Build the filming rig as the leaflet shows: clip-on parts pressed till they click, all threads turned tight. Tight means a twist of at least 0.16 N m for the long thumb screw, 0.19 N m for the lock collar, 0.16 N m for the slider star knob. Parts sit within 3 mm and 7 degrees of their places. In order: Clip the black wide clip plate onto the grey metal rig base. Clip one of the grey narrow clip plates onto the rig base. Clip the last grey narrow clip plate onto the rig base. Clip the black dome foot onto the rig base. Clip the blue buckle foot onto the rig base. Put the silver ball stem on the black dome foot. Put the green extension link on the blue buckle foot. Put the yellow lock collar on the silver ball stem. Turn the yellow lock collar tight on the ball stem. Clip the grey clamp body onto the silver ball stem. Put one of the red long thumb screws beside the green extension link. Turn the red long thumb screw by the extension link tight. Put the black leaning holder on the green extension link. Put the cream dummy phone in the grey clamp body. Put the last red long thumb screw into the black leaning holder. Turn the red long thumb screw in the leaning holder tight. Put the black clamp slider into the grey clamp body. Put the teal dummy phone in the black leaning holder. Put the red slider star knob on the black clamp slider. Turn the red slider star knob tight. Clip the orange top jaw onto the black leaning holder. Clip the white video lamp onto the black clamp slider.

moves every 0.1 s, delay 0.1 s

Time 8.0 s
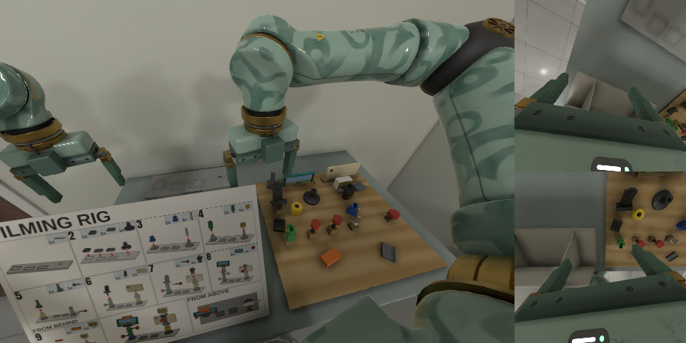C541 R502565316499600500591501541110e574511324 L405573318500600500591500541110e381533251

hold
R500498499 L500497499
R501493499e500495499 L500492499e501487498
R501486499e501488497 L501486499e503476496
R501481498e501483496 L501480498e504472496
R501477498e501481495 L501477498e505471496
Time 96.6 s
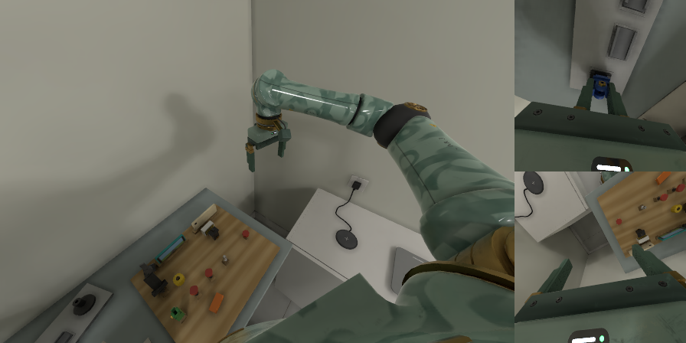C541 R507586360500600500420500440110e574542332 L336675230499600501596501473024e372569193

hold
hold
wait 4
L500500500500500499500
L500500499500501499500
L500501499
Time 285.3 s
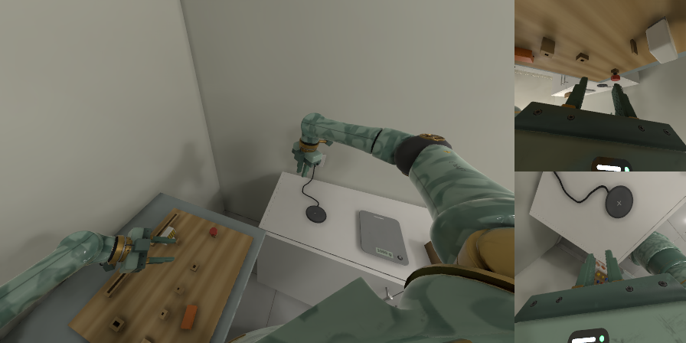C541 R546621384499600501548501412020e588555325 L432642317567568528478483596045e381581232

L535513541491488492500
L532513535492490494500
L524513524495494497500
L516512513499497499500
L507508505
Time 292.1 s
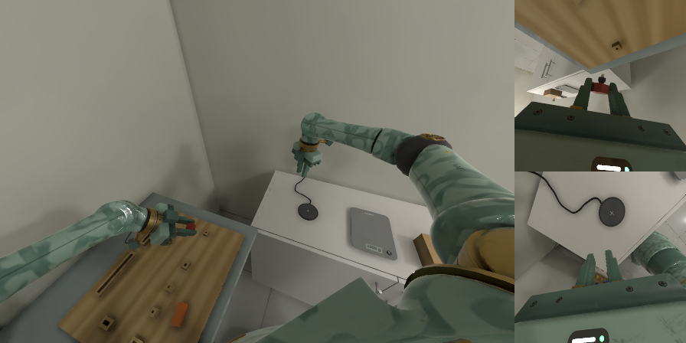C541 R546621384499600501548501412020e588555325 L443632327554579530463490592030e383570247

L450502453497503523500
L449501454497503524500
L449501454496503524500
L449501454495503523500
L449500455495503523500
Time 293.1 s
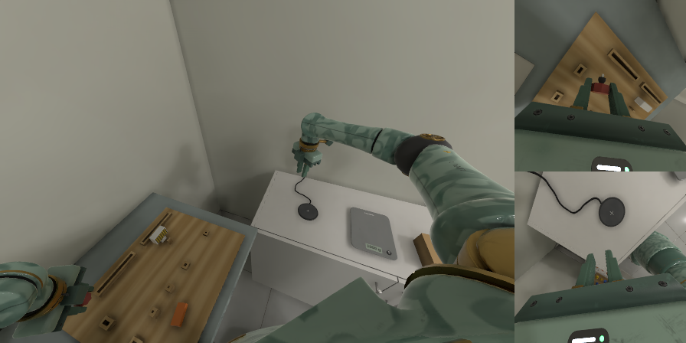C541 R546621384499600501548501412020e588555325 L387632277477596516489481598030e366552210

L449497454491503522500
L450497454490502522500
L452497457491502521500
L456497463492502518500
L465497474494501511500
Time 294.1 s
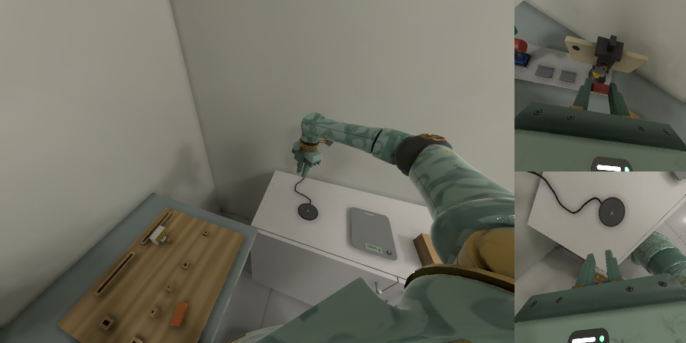C541 R546621384499600501548501412020e588555325 L348630245433574500500499600030e368548188

hold
hold
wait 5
L501499500
hold
hold
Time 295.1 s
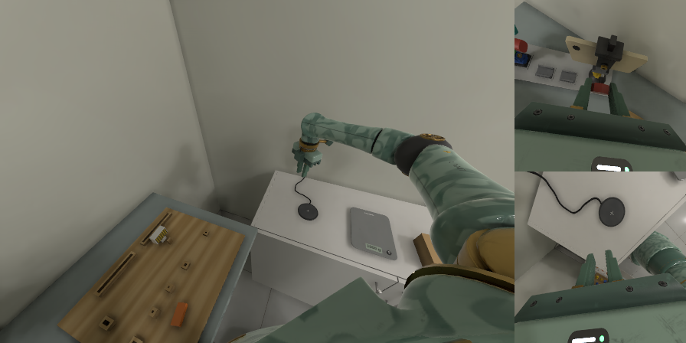C541 R546621384499600501548501412020e588555325 L348630245433574500500500600030e368548188

L500500500
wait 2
L499499500499500498500
L497499500499499496500
L495499500
L495499500500500498500
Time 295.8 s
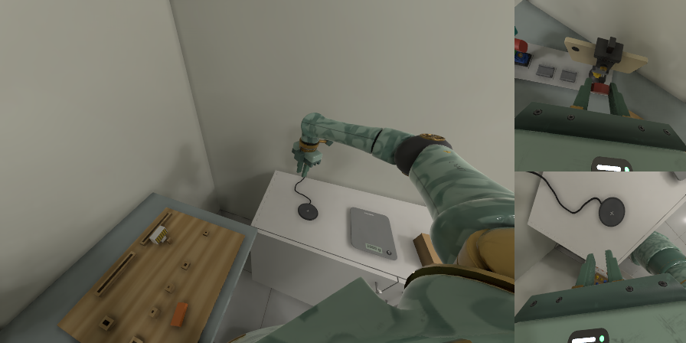C541 R546621384499600501548501412020e588555325 L347630245435576499499500600030e368548188

L495499500
L495499499
L495499499
L495499500
L495498500
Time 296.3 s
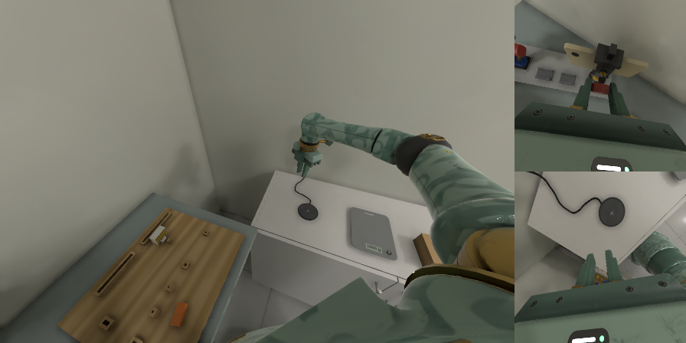C541 R546621384499600501548501412020e588555325 L344630245436577499499500600030e368547187

L496499499
L497499499
hold
hold
L500500499488500500500
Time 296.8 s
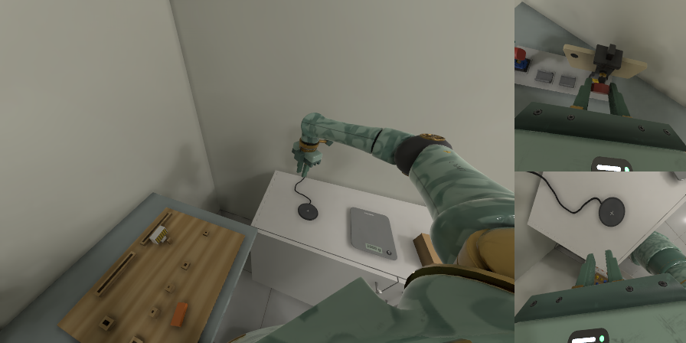C541 R546621384499600501548501412020e588555325 L343629245436577499499500600030e368547186

L500499498477500500500
L500499499473500500500e493506540
L499499498473500500500
L499499498473500500500
L500499498475500500500
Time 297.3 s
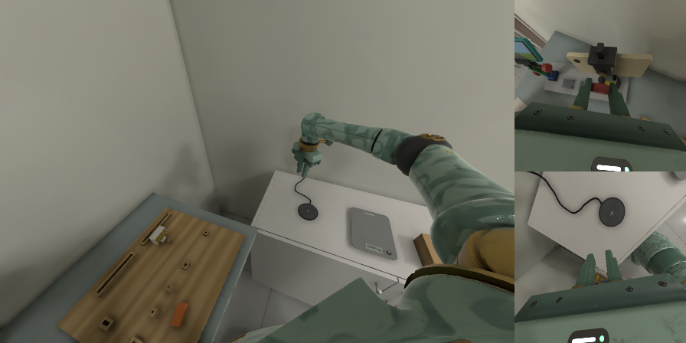C541 R546621384499600501548501412020e588555325 L343629244437570468499541591030e366549201

L502500499484500500500
L503501499
L505501499
L505501499
L503501499
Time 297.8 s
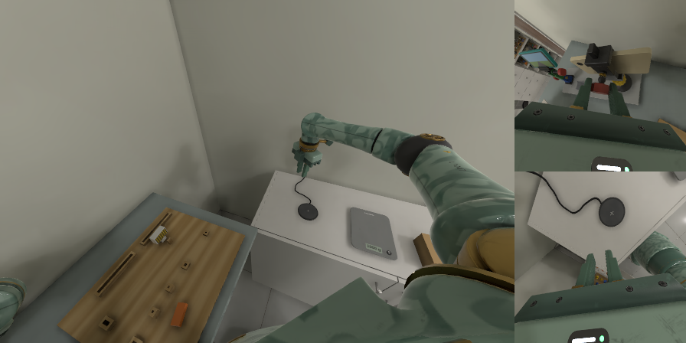C541 R546621384499600501548501412020e588555325 L344629244436563455499558582030e366552212

hold
hold
hold
L502501499
L504502500
L505502500
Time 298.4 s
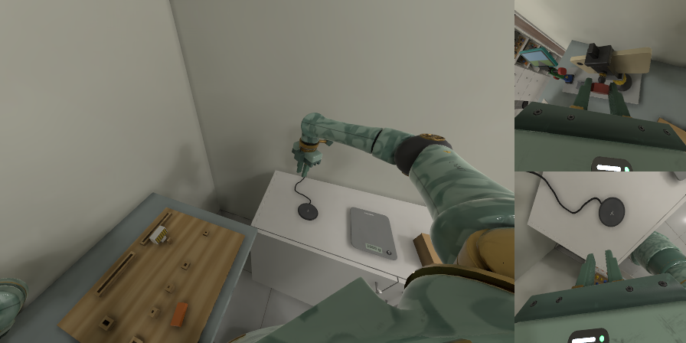C541 R546621384499600501548501412020e588555325 L345629244436562455499558582030e366552212

L500500500500500500500
L499500499500500499500
hold
hold
hold
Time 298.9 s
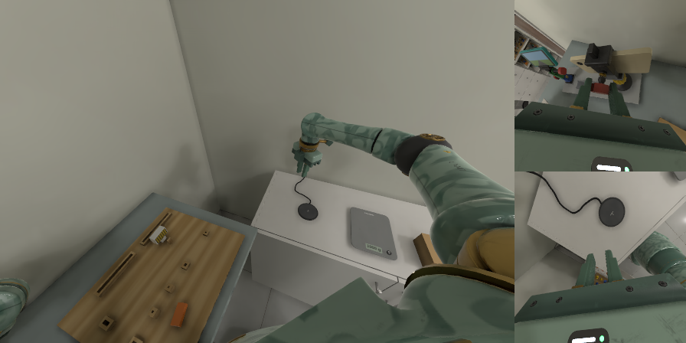C541 R546621384499600501548501412020e588555325 L345629244436562455499558581030e366552212

hold
L500500500500500499500
hold
L499500500
L499500500500500499513
hold
L500500499502500498500
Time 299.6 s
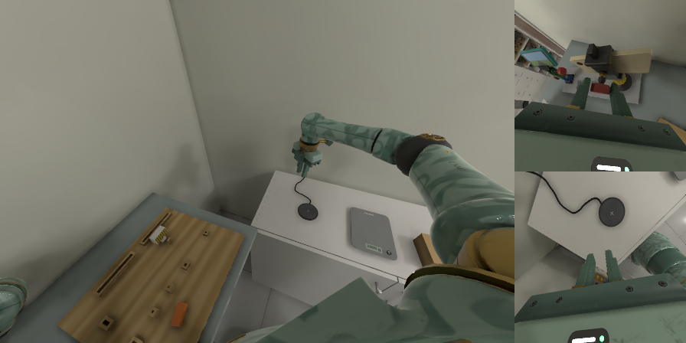C541 R546621384499600501548501412020e588555325 L345629244437563455499558581043e366552212

L501501499513499493500
L502501500525498487500
L502501500531498484500
L502500501532498484500
L503499502532498484500
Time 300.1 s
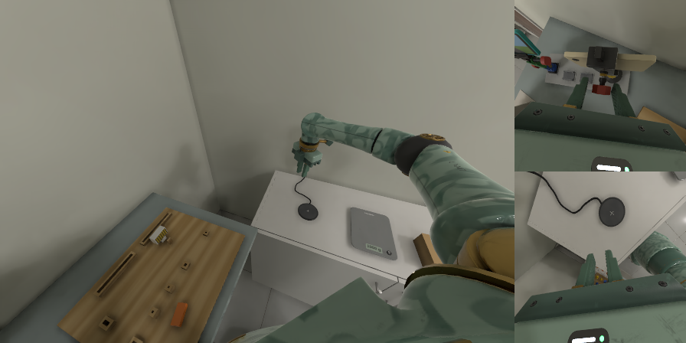C541 R546621384499600501548501412020e588555325 L345630244450583476505530595043e366548195

L503498503531499484500
L503496503531499484500
L502495502530498485500
L500496501519499491500
L499498500507500497500
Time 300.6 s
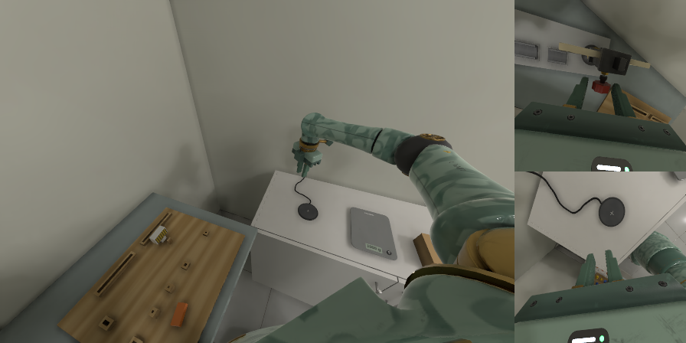C541 R546621384499600501548501412020e588555325 L347629245477593528502472596043e374541170

hold
hold
hold
hold
hold
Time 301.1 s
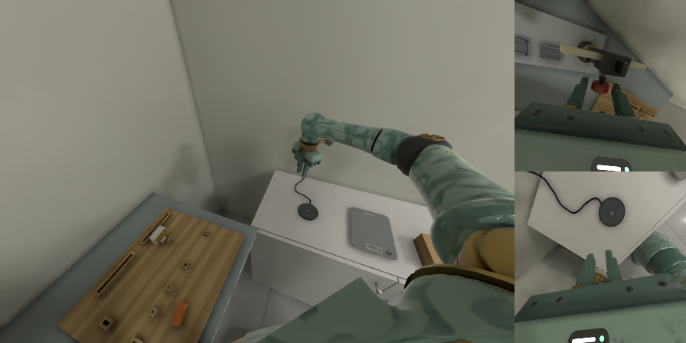C541 R546621384499600501548501412020e588555325 L346628245480592533501466594043e376540168

hold
L501503494501499500500
L502508490501499501500
L500522497
L499534508
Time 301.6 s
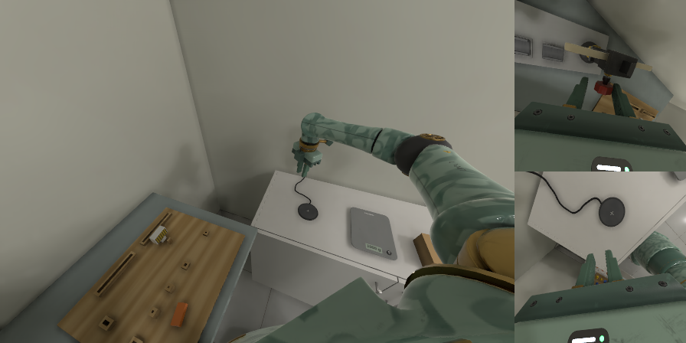C541 R546621384499600501548501412020e588555325 L347631243478591534500465594044e376540167

L499523514
L499503511
L501478500
L503463488e514492472
L502476485e513496476
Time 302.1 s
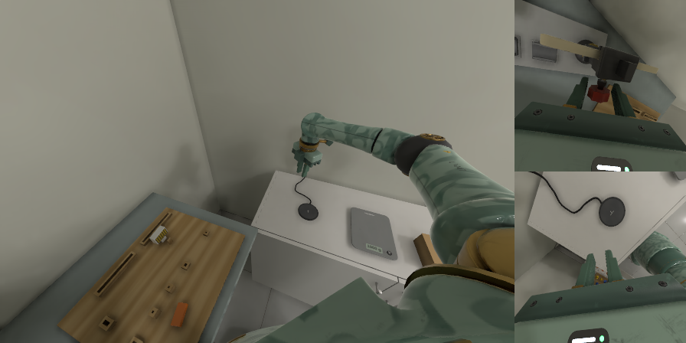C541 R546621384499600501548501412020e589555325 L347633246478592534500465594043e373542172

L500500489
L498523501
L498534511
L499523513
L500502510
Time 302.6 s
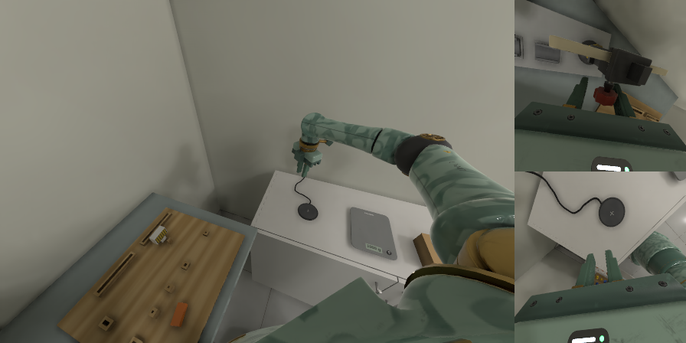C541 R546621384499600501548501412020e588555325 L346639246479592534501465594043e374542171

L502478499
L503464489
L502477485
L500500489
L498522501
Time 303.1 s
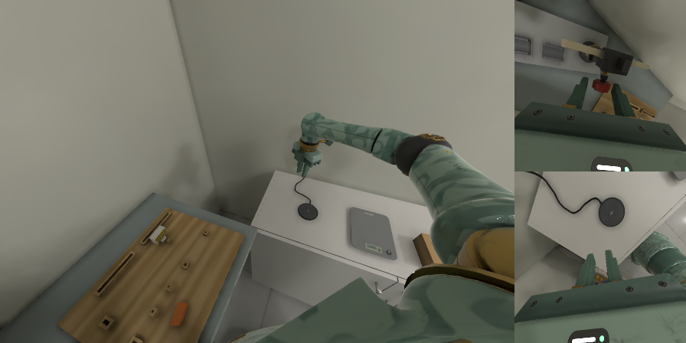C541 R546620384499600501548502412020e588555325 L347629243478591534500465594043e376540167

L498534510
L499523513
L500502510
L501478500
L502464489e514493472
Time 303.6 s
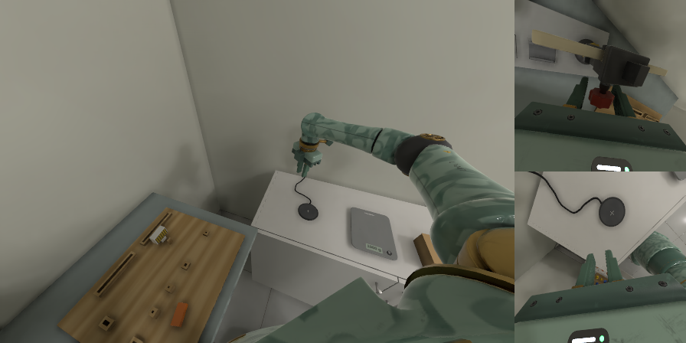C541 R546621384499600501548501412020e589555325 L347637248479592534500465594043e373543174

L502477485e513496476
L501500489e505500491
L499523500
L498534511
L498523513
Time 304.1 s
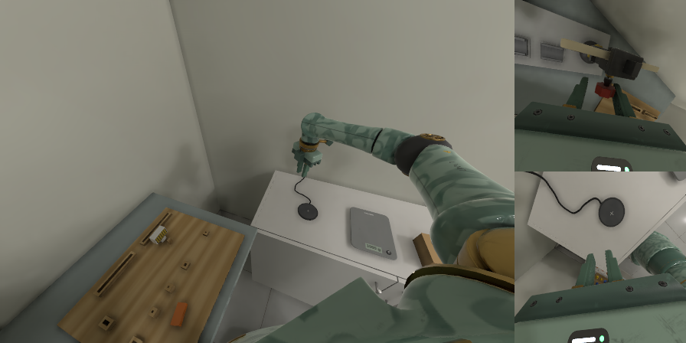C541 R546621384499600501548501412020e588555325 L346635245479591534501465594044e375542168

L499503510
L501478499
L503464489
L502477485
L500500489
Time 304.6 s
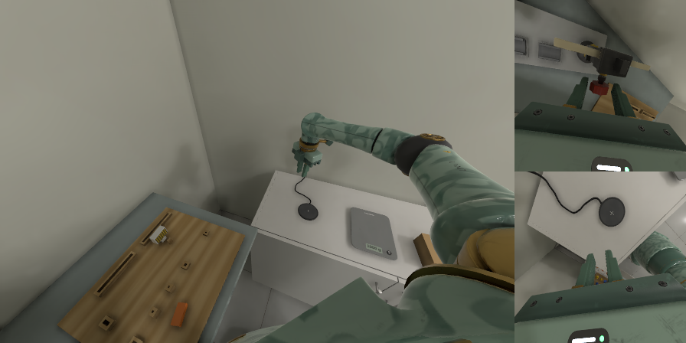C541 R546620384499600501548501412020e588555325 L347629245478591534500465594043e375541168

L499523501
L498534511
L499523513
L500502510
L501477499
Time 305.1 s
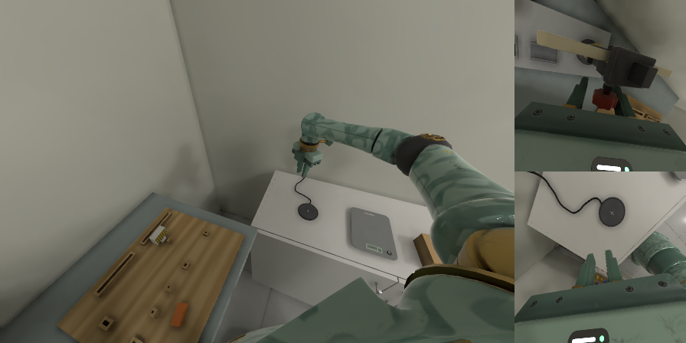C541 R546621384499600501548501412020e589555325 L346639247479592534500465594043e373543173

L502464489e514494472
L502477485e513496476
L501500489e505499491
L499522501e493503512
L498534511e486508527
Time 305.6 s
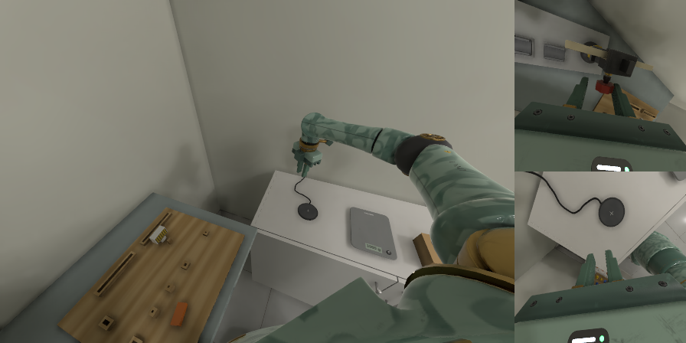C541 R546620384499600501548502412020e588555325 L347631243478591534500465594044e377541166

L498523513
L499502511
L501478499
L503464488
L502477485
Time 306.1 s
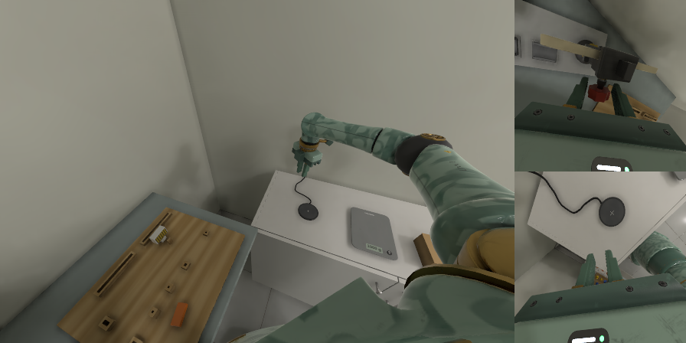C541 R546620384499600501548501412020e589555325 L347632246478592534500465594043e374543171

L501500489
L499523500
L498534511
L498523513
L500502510
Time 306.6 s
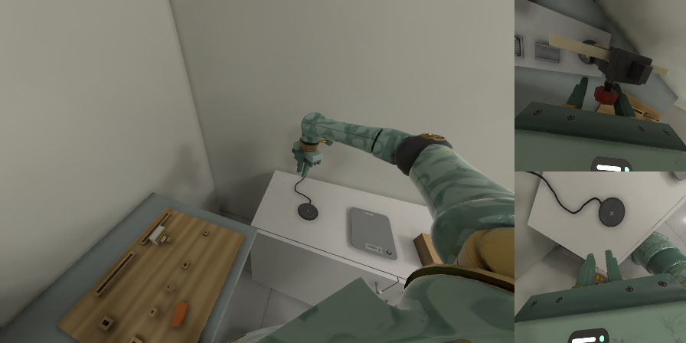C541 R546620384499600501548501412020e588555325 L346638246479592534501465594043e374543171

L501478499
L502464489e515495471
L502477485e513497476
L501497488e506499488
L500504494e502499496
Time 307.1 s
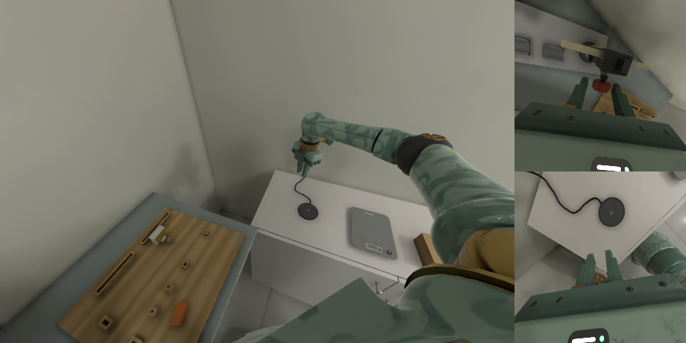C541 R546620384499600501548502412020e588555325 L347629243478591534500465594043e377542166

Le500500498
L500501498
hold
L500503499
L499519505
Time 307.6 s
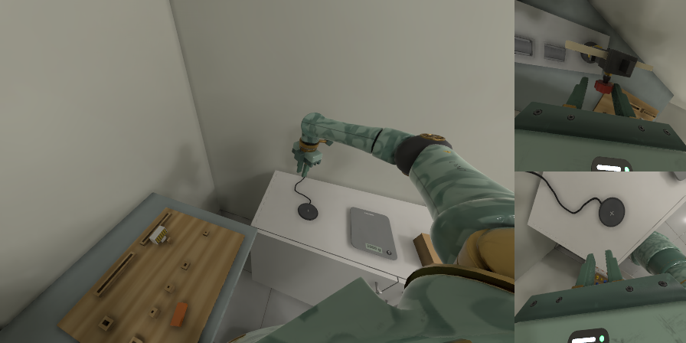C541 R546621384499600501548501412020e588555325 L347630242479591534501465594044e377542165

L498533511
L498523514
L500503511
L502478500
L503463489
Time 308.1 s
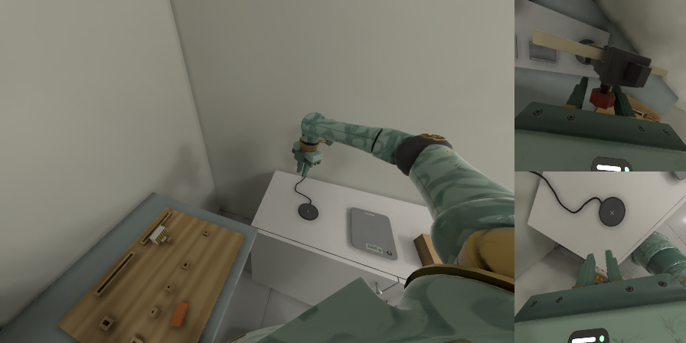C541 R546620384499600501548501412020e589555325 L347637248479592534500465594043e373544173

L502477485
L500500489
L498523501
L498534511
L499523513
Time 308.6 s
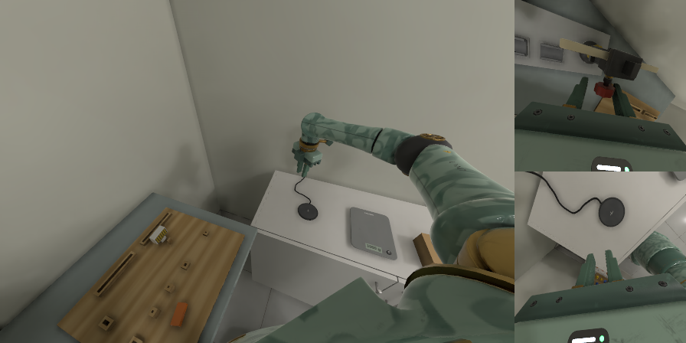C541 R546620384499600501548501412020e588555325 L346635245479591534501465594044e376542168

L500502510
L501478499
L502464489e516496472
L502477485e514498475
L501500489e505500490
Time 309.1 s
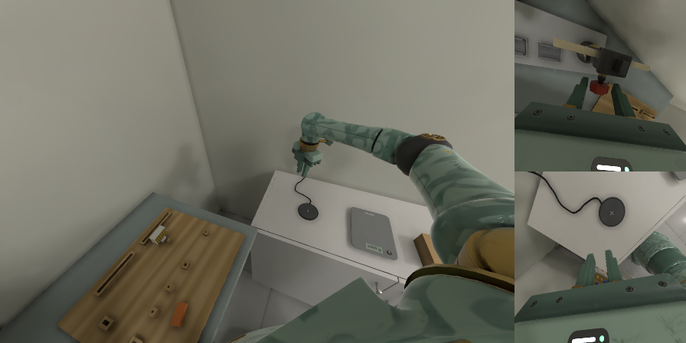C541 R546620384499600501548501412020e588555325 L347629245478591534500465594043e376542167

Re499500500 L499522500e493503511
L498534511e486506526
L498523513
L500502510
L502478499
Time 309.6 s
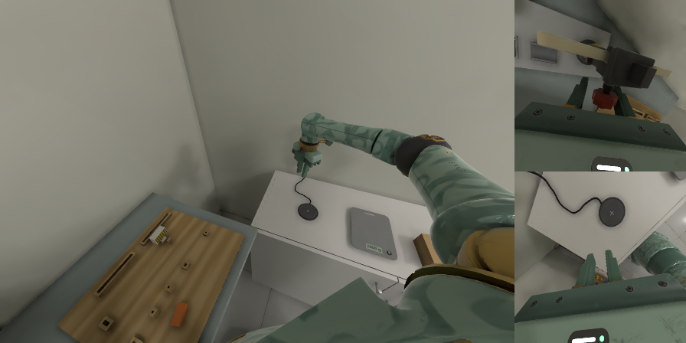C541 R546621384499600501548501412020e589555325 L346639247479592534501465594043e373544173

L502464489
L502477485
L500500489
L498523501
L498534511
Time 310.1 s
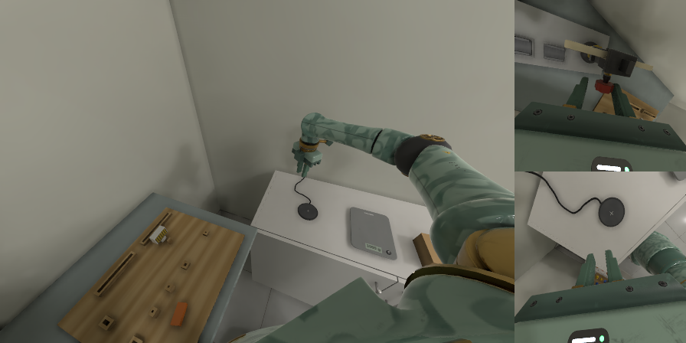C541 R546620384499600501548502412020e588555325 L346631243478591534500465594044e377543165

L499523512
L500502510
L502478500
L503464489
L502477485e515499477
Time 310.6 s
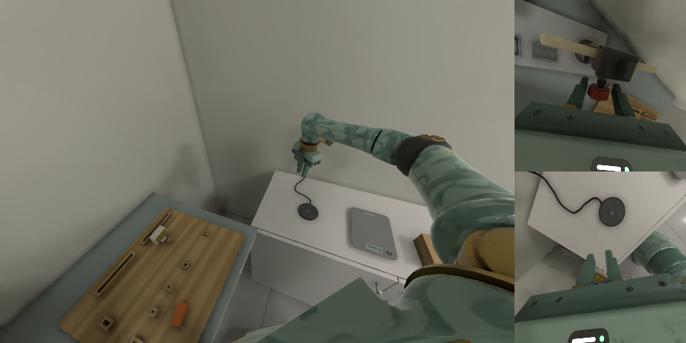C541 R546621384499600501548501412020e589555325 L347633246479592534500465594043e374543171

L500500488
L498523500
L498534510
L499523514
L500503511
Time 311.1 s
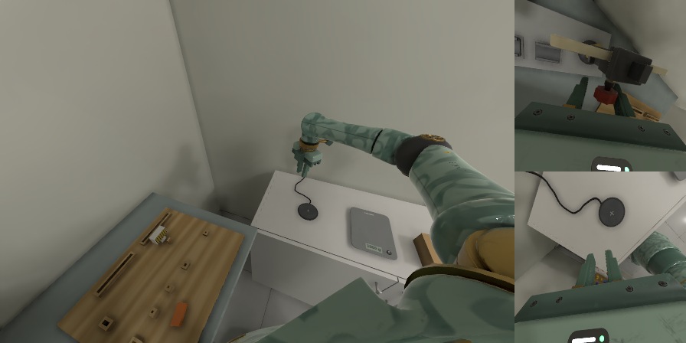C541 R546620384499600501548501412020e588555325 L346638246479592534500465594043e374544170

L501478499
L502464488
L502477485
L501500489
L499522501
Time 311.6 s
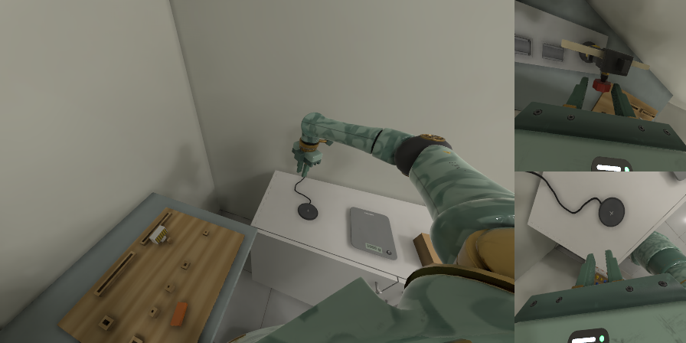C541 R546620384499600501548502412020e588555325 L347629243478591534500465594043e377543165

L498534511
L498523513
L500502510
L502478499
L503464488
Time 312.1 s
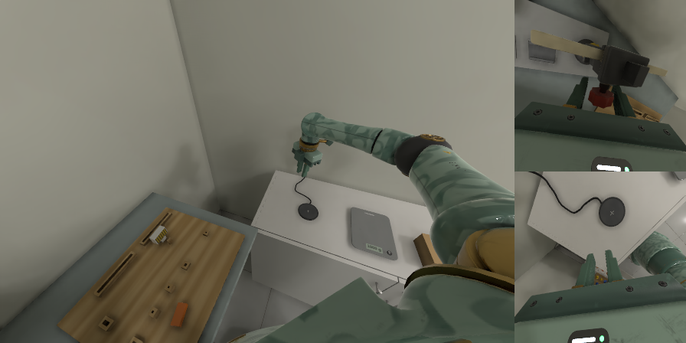C541 R546620384499600501548501412020e589555325 L347637248479592534500465594043e373544173

L502477485
L500500489
L498522501
L498534511
L499524512
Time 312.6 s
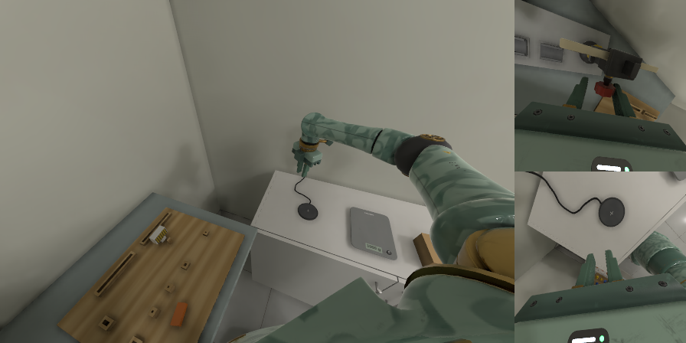C541 R546620384499600501548501412020e588555325 L346635245479591534501465594044e376543167

L500502510
L501477499
L502464489
L502477485e513498476
Re500501500 L501500489e506502490
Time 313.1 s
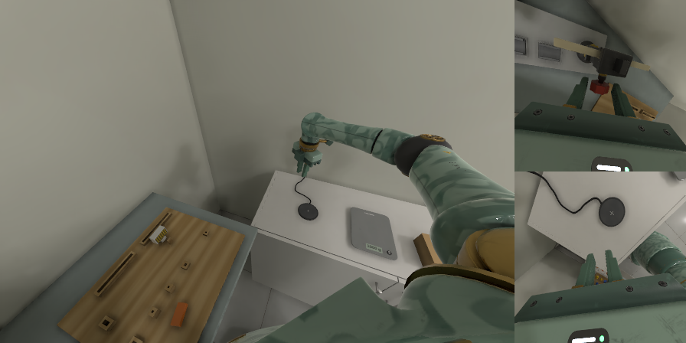C541 R546620384499600501548501412020e588555325 L347629245478591534500465594043e376542167

L499522501
L498534510
L499526507
hold
L500501498
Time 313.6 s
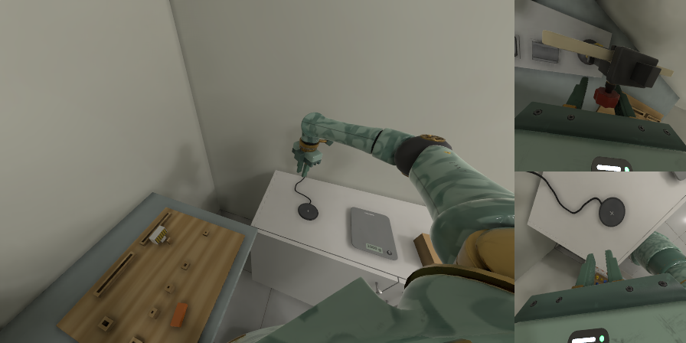C541 R546620384499600501548501412020e589555324 L347639246479592534501465594044e373544172

hold
hold
L500491502
L500481504
L499477502
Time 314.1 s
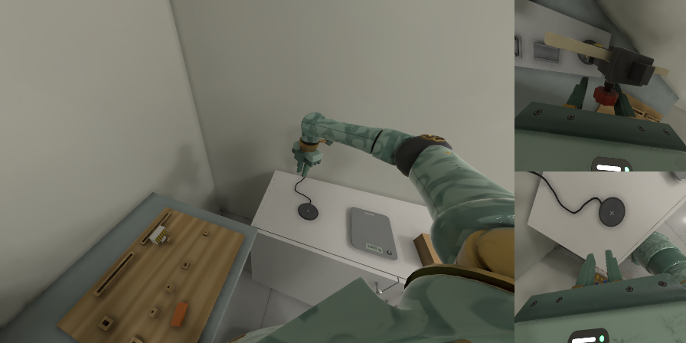C541 R546620384499600501548501412020e589555325 L346636246479592534500465594043e374544171

L498480499
L498488499
L499496499500500500483
hold
hold
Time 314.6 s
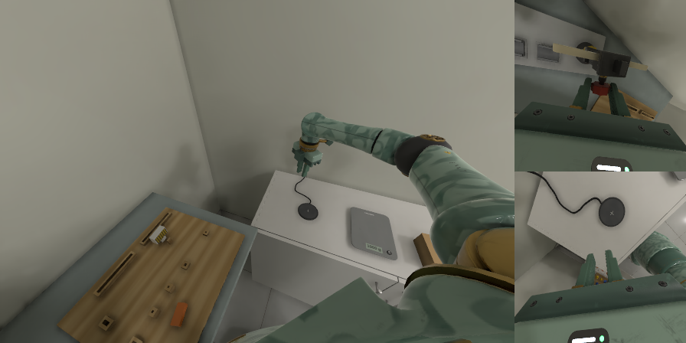C541 R546620384499600501548501412020e588555325 L346630246479592534500465594031e376543168

L500500500500500500492
L500500500499500500500
L500500499490500500500
L499500498481499500500
L499500498478499500504
L500500498479499500500
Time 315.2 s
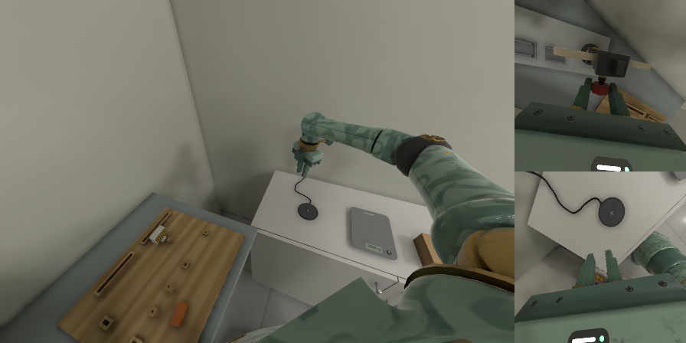C541 R546620384499600501548501412020e588555325 L346630246479596520500479598031e373543173

L500500499486499500500
hold
hold
hold
hold
